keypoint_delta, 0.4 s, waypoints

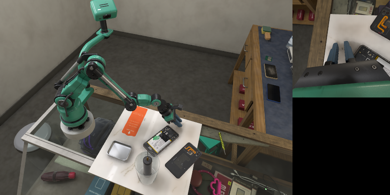R 149 693 485, 61 79 -6, -9 0 -100, 14. Camera 728, 0 74 68, 100 0 0

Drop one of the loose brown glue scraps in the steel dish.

R500504496498500508502500507
